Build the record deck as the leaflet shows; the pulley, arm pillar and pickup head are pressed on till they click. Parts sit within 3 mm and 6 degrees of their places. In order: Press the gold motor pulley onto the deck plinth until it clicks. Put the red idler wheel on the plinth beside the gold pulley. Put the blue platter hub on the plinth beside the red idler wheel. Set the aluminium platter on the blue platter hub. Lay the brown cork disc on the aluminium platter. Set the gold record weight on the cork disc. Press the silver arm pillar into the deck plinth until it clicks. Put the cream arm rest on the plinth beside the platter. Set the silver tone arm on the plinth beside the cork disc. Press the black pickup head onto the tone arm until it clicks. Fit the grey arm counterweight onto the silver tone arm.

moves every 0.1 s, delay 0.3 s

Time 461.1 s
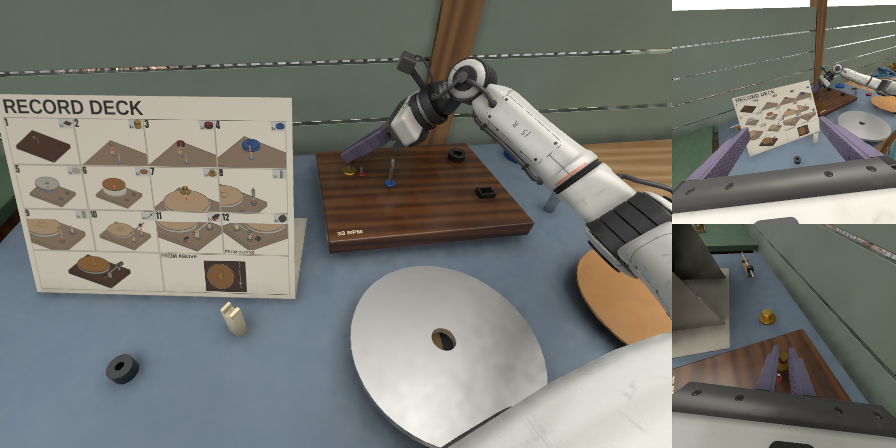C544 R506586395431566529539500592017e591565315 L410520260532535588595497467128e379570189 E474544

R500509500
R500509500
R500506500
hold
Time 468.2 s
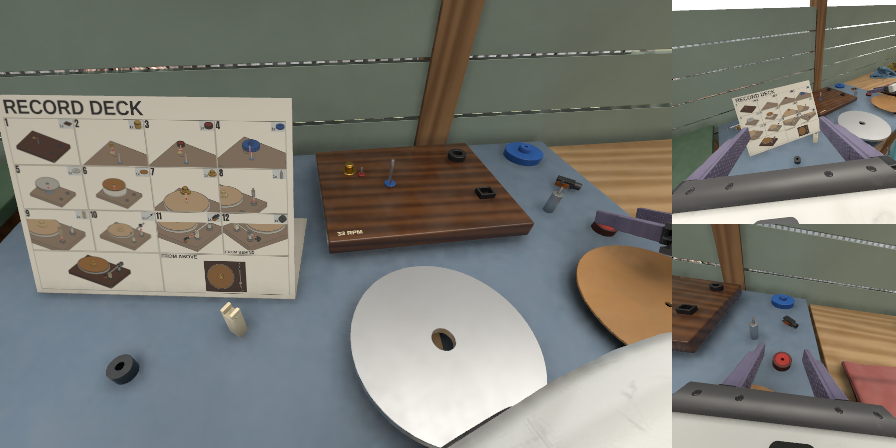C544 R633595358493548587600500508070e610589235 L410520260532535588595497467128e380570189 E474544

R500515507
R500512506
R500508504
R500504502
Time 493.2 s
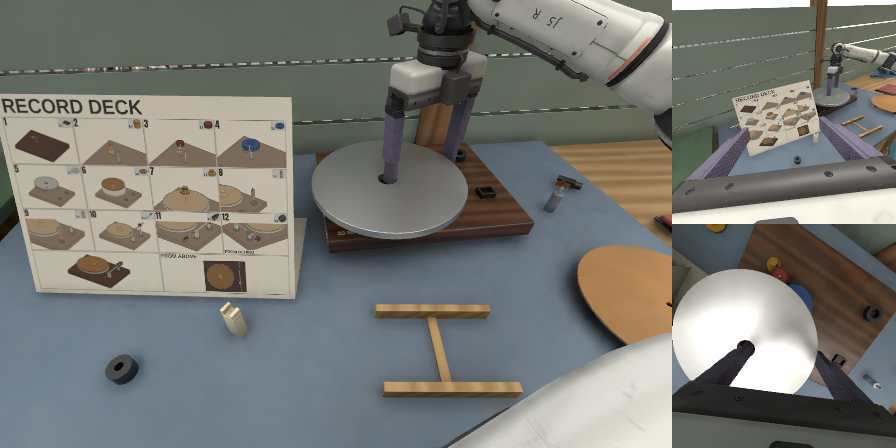C544 R537573366503600501591497542114e591528321 L410520260531535588595497468128e379570188 E474544

R513492525500513504500
R512493523500512504500
R510496518501510503500
R505500510501505503500
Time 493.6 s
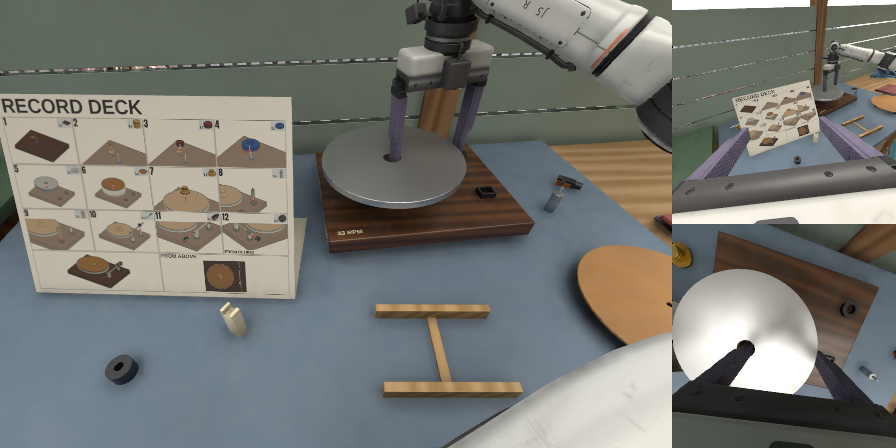C544 R543573377504600500598497521114e587527323 L410520260531535588595497468128e379570188 E474544

R500503502
R498501498
hold
hold
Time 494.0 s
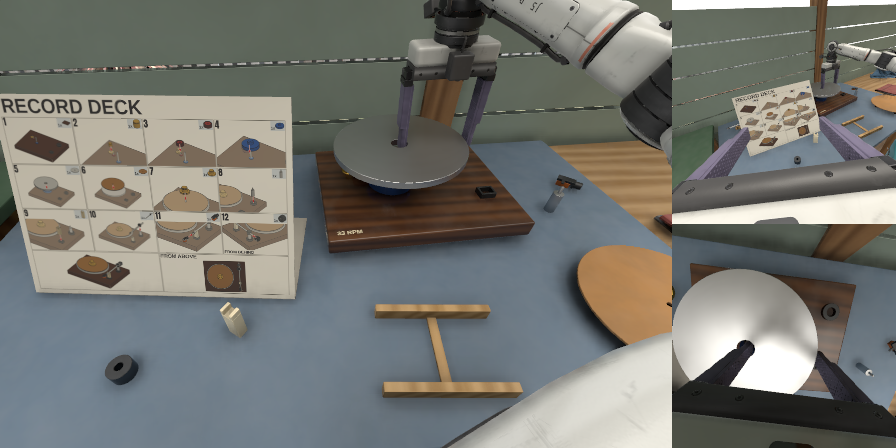C544 R547574384503600500600497509114e585528324 L410520260531535588595497467128e379570188 E474544

R498494498500500505500
R499494499
R499494499499500505500
R498494499499500505500
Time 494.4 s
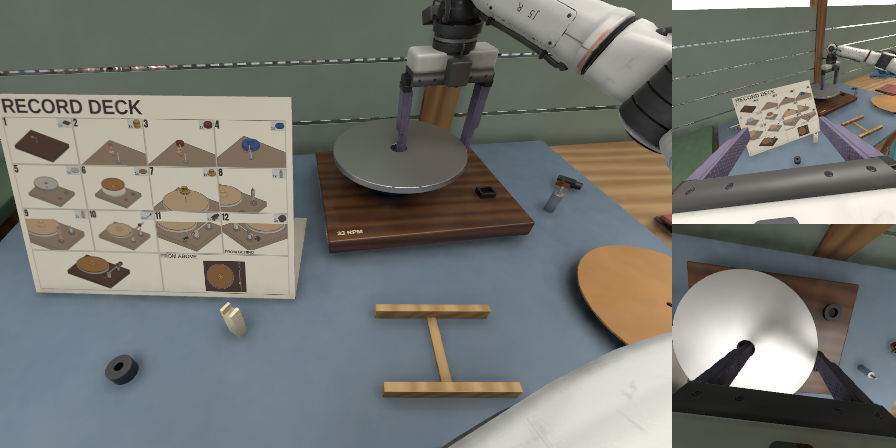C544 R547576384503600500600497509114e586528323 L410520260532535588595497467128e379570188 E474544

hold
R499495498
R499499497500500505500
R498504497500500506500
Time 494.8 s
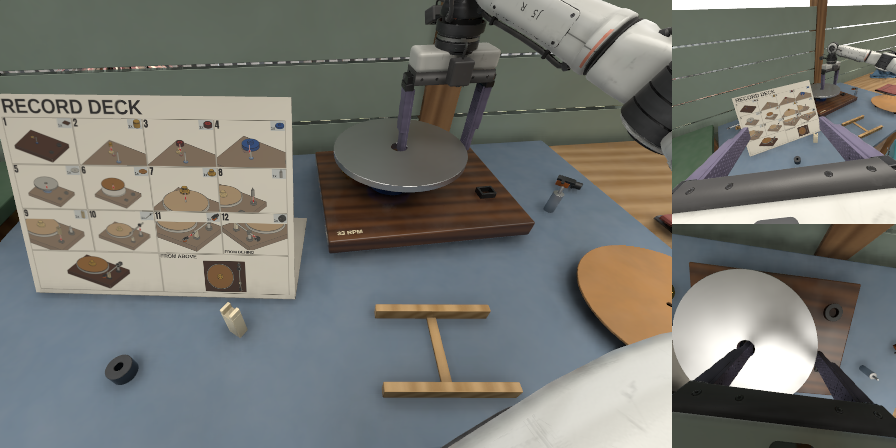C544 R547576384501600500600499509114e586528323 L410520260532535588595497467128e379570188 E474544

R499507498
R499507499
R498506498
R498505499
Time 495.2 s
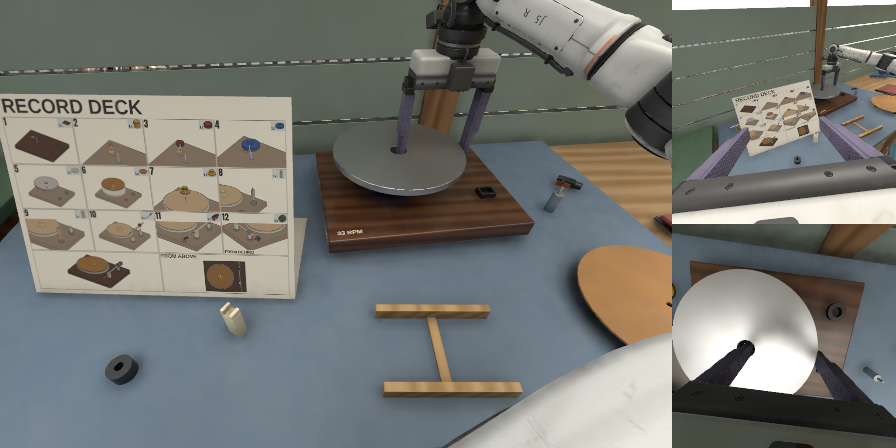C544 R547579384499600500600501509114e588530323 L410520260532535588594497467128e379570188 E474544

R498504499499500504500
R499504499499500505500
R498502499500500507500
R499499499500500509500
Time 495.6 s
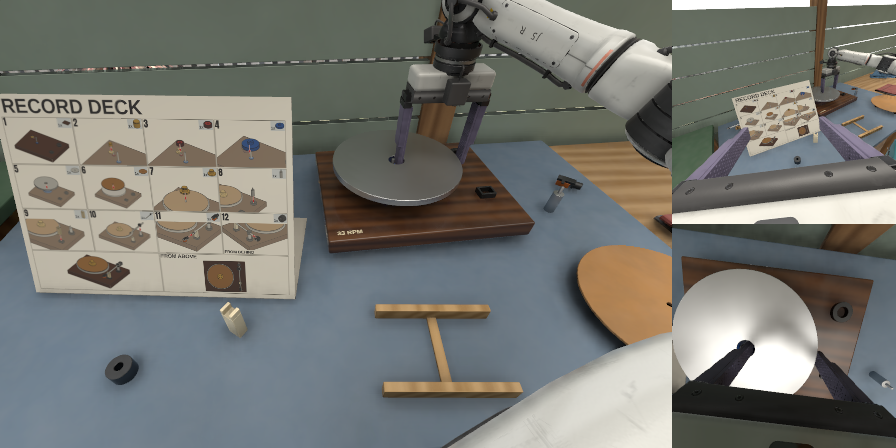C544 R547584384499600500600501509114e589532323 L410520260532535588594497467128e379570188 E474544

R499500498499500510500
R499500499499500510500
R499500499499500510500
R499500499499500509500
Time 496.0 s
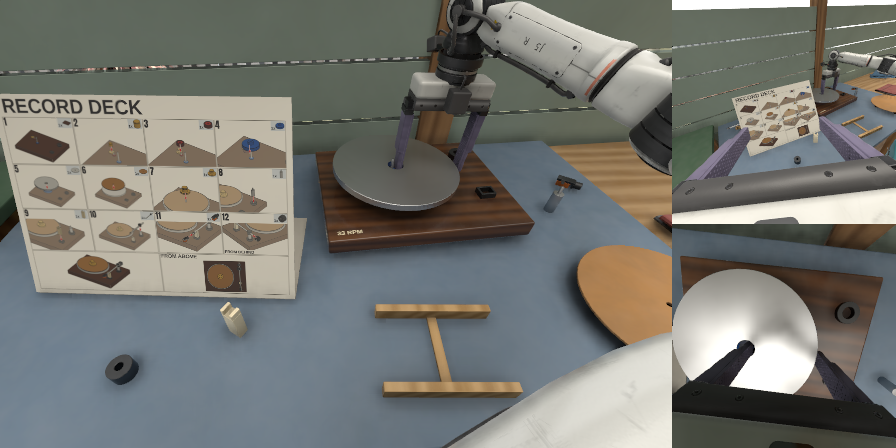C544 R546587384492600500599508509114e592534321 L410520260532535588595497467128e379570188 E474544

R499499498499500508500
R499498499500500507500
R499497499
hold
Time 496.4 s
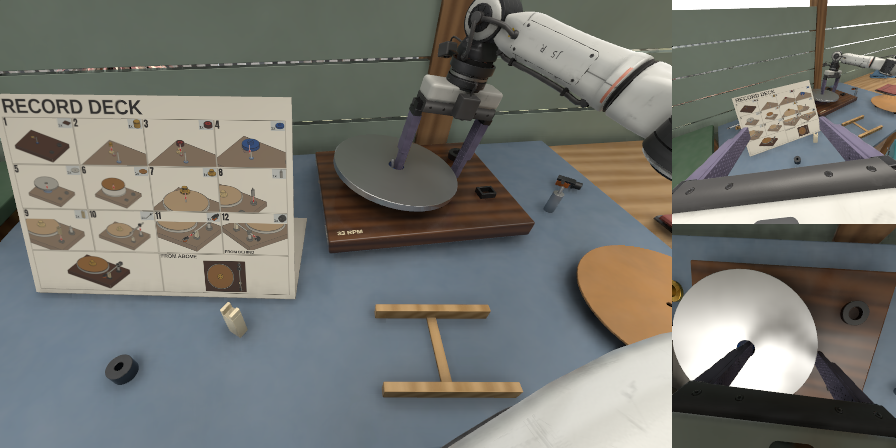C544 R546589384481598498598519509114e595536319 L410520260532535588594497467128e379570188 E474544

hold
hold
R499500500500500500510
R500500500500500500505
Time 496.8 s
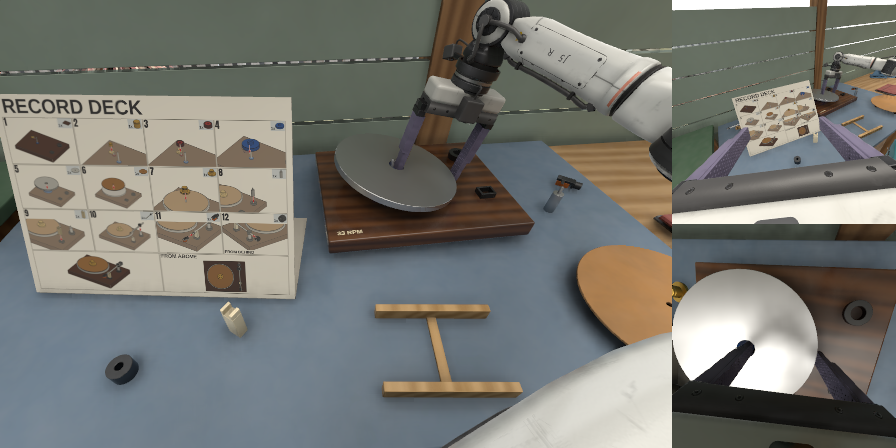C544 R546589384478598499597522509114e596536319 L410520260532535588595497467128e379570188 E474544

hold
hold
R498501500
R499501500500500501500
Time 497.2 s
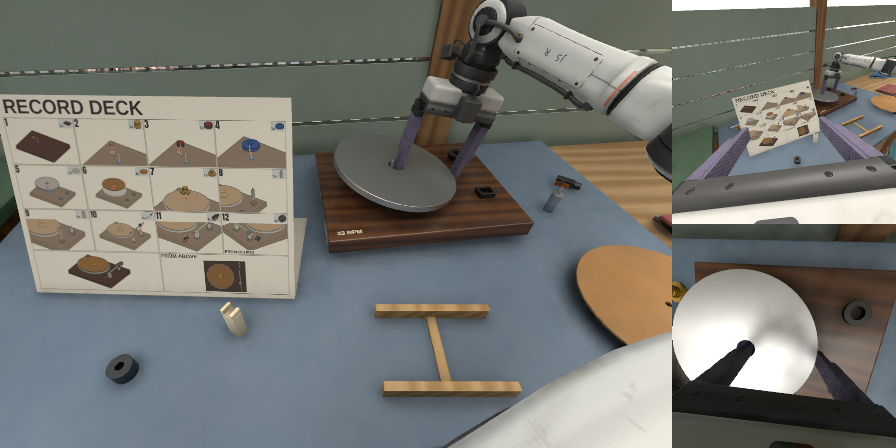C544 R546589384480598499597520509114e595536320 L410520260532535588595497467128e379570189 E474544

R500500500500500504500
R500499500499500508500
R500497500499500509500
R501498499499500508495
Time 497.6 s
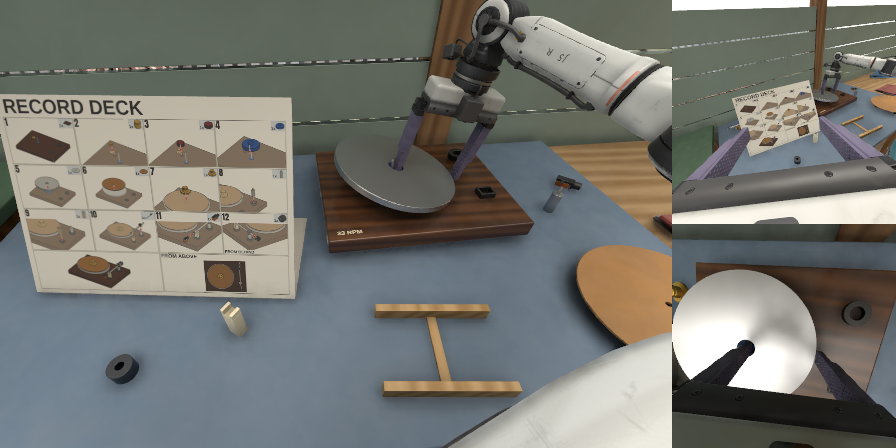C544 R546589384478597499597522509118e596536319 L410520260532535588594497467128e379570188 E474544

R500499499499500505500
R498500500500500502491
R495501500
R494501499500500500496
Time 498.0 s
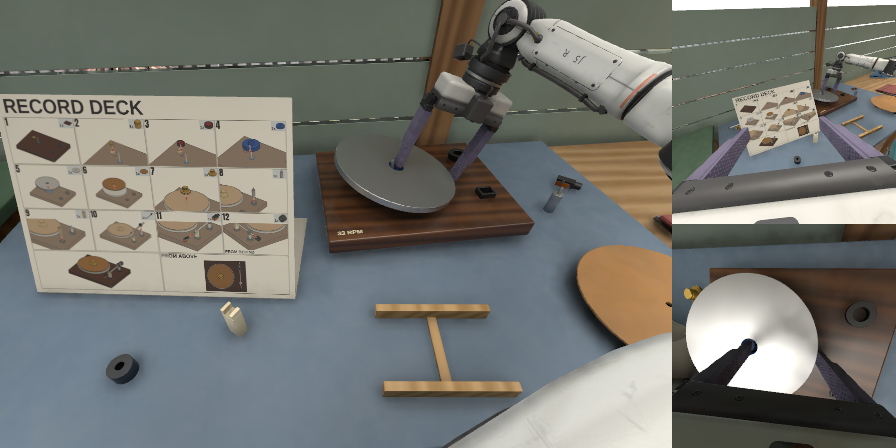C544 R546588384466594498593534509119e599538317 L410520260532535588594497467128e379570188 E474544

R496501499
R496500500
R496499500
hold
